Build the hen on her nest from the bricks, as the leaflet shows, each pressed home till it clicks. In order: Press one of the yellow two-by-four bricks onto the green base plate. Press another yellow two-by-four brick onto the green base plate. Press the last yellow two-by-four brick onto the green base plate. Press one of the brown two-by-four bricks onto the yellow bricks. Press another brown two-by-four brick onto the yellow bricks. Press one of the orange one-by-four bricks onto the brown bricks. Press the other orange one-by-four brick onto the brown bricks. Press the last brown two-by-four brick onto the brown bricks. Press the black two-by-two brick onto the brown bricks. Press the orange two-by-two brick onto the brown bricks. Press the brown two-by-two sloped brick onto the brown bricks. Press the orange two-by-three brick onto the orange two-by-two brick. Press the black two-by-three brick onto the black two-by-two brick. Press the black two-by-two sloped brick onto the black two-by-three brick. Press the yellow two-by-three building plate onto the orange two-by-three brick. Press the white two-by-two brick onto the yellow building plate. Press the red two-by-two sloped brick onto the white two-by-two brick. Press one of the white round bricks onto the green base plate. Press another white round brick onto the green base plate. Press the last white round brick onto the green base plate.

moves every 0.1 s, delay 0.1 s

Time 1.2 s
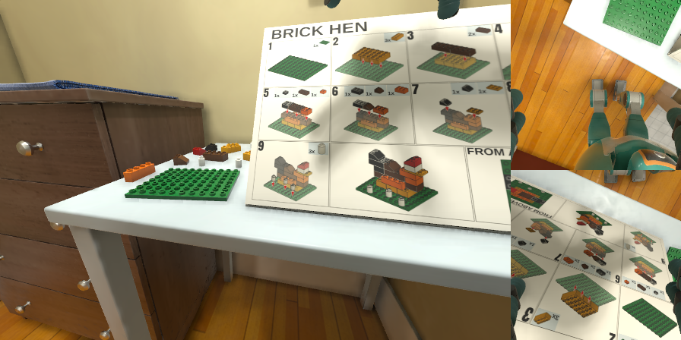C518 R537469306500600500403500476126t500425646i512574647m488574647e605418274 L452466279500600500597500523126t500575645i512426647m488426647e384422250 E487518

hold
R500498500e499495497 L500498500e500502503
R500492499e497483490 L500492499e499504509
R500484499501500500500e495471485 L500484499501500500500e500501511
R500477499e493463482 L500478499e501495510
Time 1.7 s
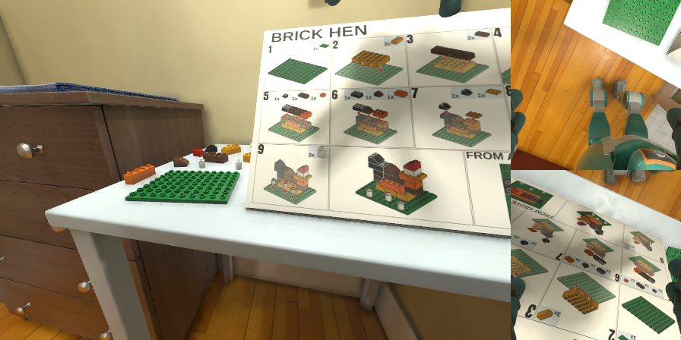C518 R537468306500600500403500476126t500425646i512574647m488574647e604417272 L452466278500600500597500523126t500575645i512426647m488426647e384425251 E487518

R500472499e491460480 L500473499e503490509
R500471499e490460480 L500471499e504488507
R500475499501500500500e491464483 L500475499500500501500e503486504
R500478500e492467485 L500479500e503484501
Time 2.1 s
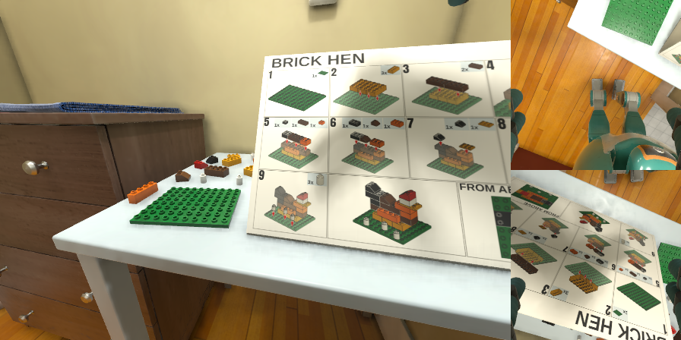C518 R538466304500600501403501476126t500425646i512574647m488574647e601411263 L453464277500600501597500523126t500575645i512426647m488426647e385431253 E487518

R500479500e491468486 L500479500501500500500e502484499
R500479499e492469488 L500479500e502484498
R500478499e495471491 L500479499e503483497
R501479500e497474494 L500479499e503482496
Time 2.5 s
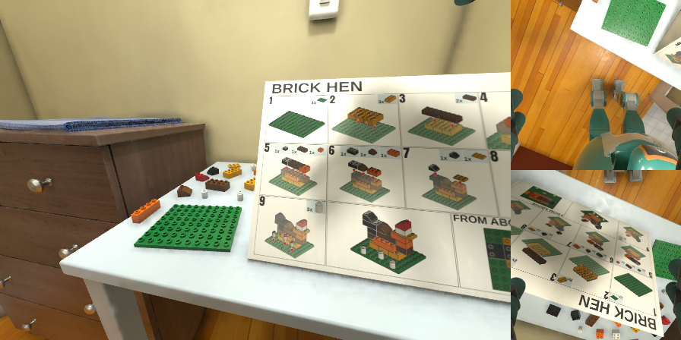C518 R538467303500600502403501476126t500425646i512574647m488574647e597408256 L453465275500600502597500523126t500575645i512426647m488426647e387435252 E487518

R501482500e499479498 L500482500e504484495
R500483501e501482501 L500484501e504487495
R500487502e499483502 L500488502499500500500e504489494
R500495503499500500500e498487503 L499494502498500500500e504495495
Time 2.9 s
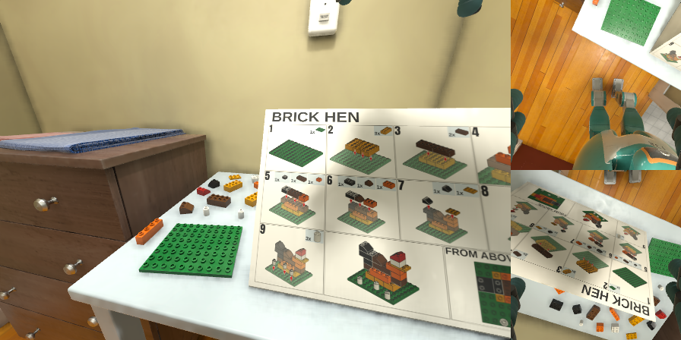C518 R539471301500600502403501476126t500425646i512574647m488574647e597410253 L453469274500600502597500523126t500575645i512426647m488426647e389440249 E487518

R499503503498500500500e498496505 L499502503e502504501
R499504502
hold
L500495499501500500500
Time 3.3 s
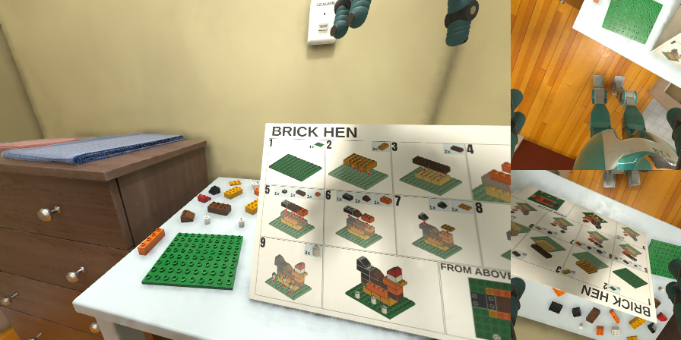C518 R538477302501600499403500476126t500425646i512574647m488574647e596412255 L453474275500600499597500523126t500575645i512426647m488426647e390445248 E487518

hold
L500499499 E496501
E476508
E445519
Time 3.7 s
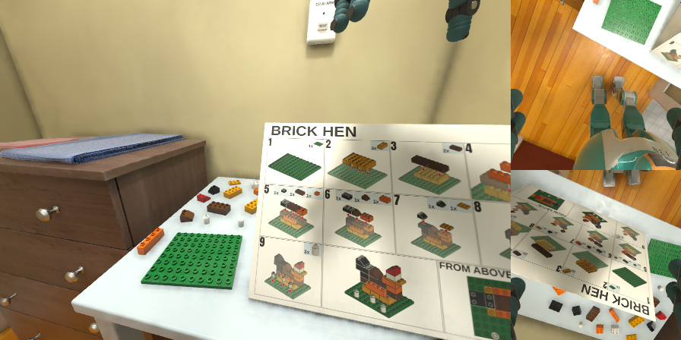C518 R538476302500600500403500475126t500425646i512574647m488574647e596412256 L453474274500600500597500524126t500575645i512426647m488426647e389444247 E486518

E414530
E397536
E399535
E423527
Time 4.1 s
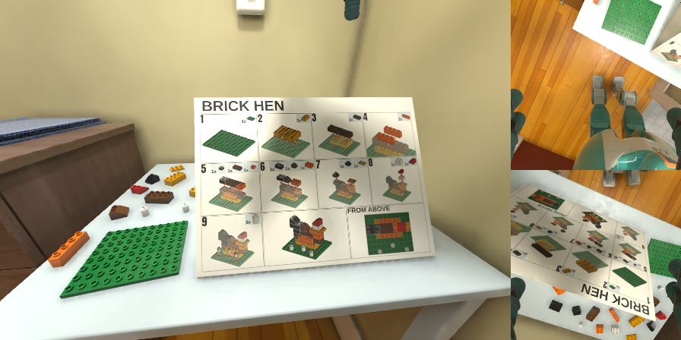C525 R509473311500600500417500444126t500425646i512574647m488574647e579408287 L438470256500600500583500555126t500575645i512426647m488426647e388441208 E466525

hold
hold
hold
hold
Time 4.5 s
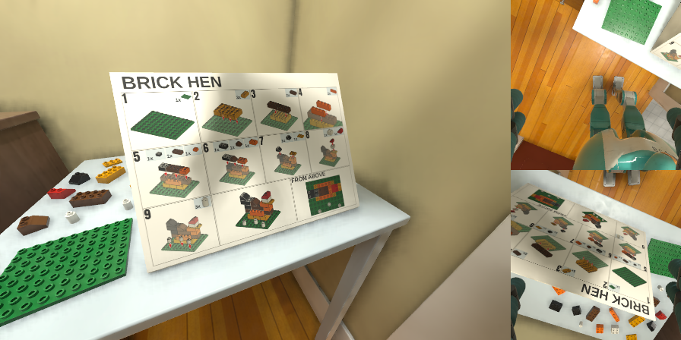C529 R491471312500600500431500428126t500425646i512574647m488574647e565407302 L433468243500600500570500571126t500575645i512426647m488426647e394439187 E454529

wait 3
E506501
E528503
E561506
E594510
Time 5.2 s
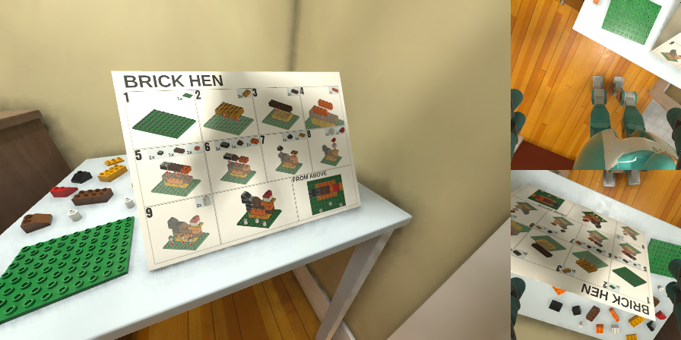C530 R493471312500600500429500430126t500425646i512574647m488574647e567406301 L434468245500600500572500569126t500575645i512426647m488426647e393439189 E456530

E617512
E623513
E611512
E584509
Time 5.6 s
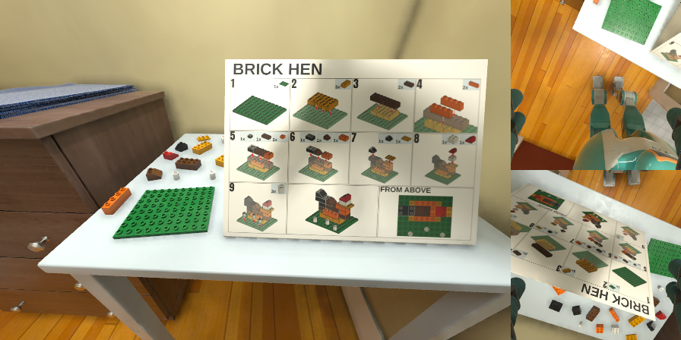C532 R531469306500600500406500467126t500425646i512574647m488574647e593405264 L449467271500600500595500532126t500575645i512426647m488426647e388438238 E481532

hold
hold
hold
hold
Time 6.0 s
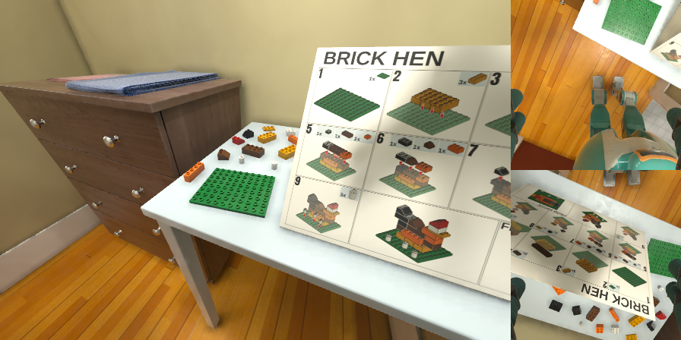C534 R552469294500600500400500495126t500425646i512574647m488574647e600404237 L464466283500600500600500504126t500575645i512426647m488426647e396437269 E498534

hold
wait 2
B500501502
B502503510
B505507523
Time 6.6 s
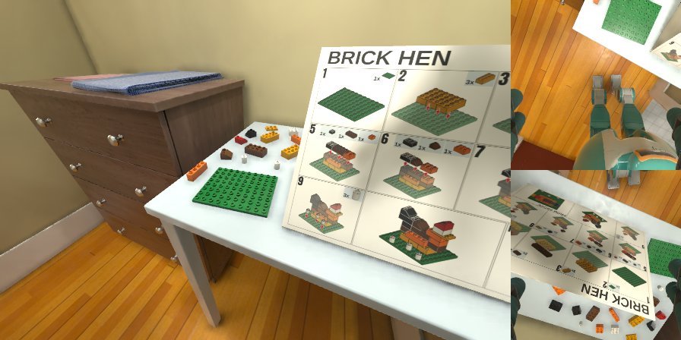C534 R553469294500600500400500496126t500425646i512574647m488574647e600404236 L464466284500600500600500503126t500575645i512426647m488426647e396437270 E498534

R499500501 B507513537
B510517549
B512521558
B513523566
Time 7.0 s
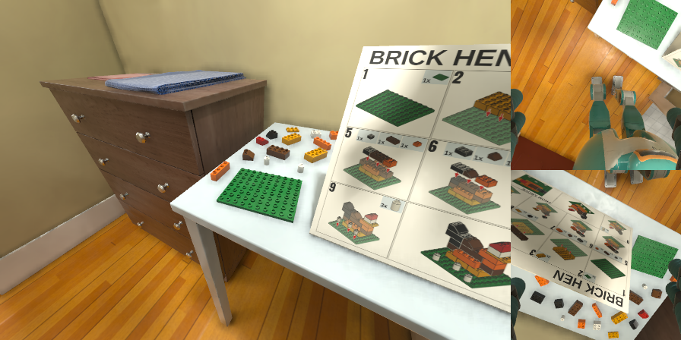C534 R553469294500600500400500496126t500425646i512574647m488574647e600405236 L464466284500600500600500503126t500575645i512426647m488426647e396437270 E498534

B513525572
B513526576
B514526576
B514526573
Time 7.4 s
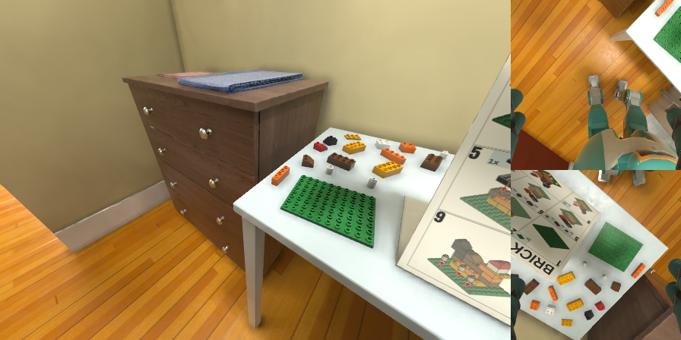C534 R553469294500600500400500496126t500425646i512574647m488574647e600404236 L464466284500600500600500503126t500575645i512426647m488426647e396437270 E498534

B513524568
B511521562
B509517552
B507514540
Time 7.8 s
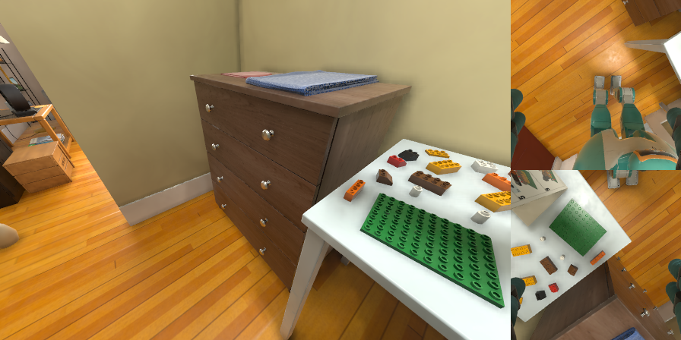C534 R553469294501600500400501496126t500425646i512574647m488574647e599404238 L464466284500600500600500503126t500575645i512426647m488426647e395437268 E498534

B505510527
B503505514
hold
hold
